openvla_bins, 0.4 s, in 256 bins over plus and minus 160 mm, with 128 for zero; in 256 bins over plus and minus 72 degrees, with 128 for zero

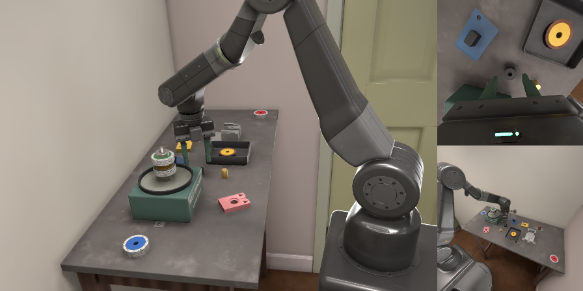R -62 40 1049, 8 89 44, 97 -17 17, 52. Base. Camera 1447, -7 -90 -44

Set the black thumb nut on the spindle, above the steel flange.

129 132 130 128 128 128 112 128 128 128
